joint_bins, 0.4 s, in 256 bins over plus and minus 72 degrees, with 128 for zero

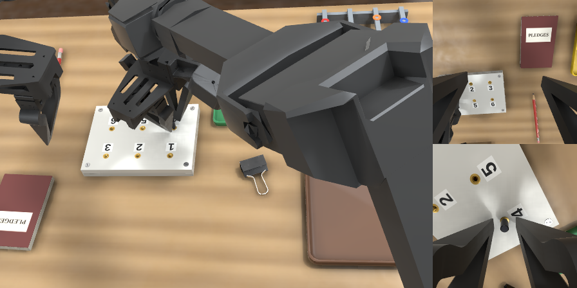R joints 45 34 77 -1 70 157, 411 -127 33, -1 -3 -100, 92 -38 0, 20. L joints 65 39 42 0 100 64, 284 -11 170, 0 0 -100, 2 100 0, 66. Camera -2 -323 592, 55 19 -81, 18 -98 -11

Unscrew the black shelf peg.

128 128 128 129 128 162 0 128 128 128 128 128 128 255
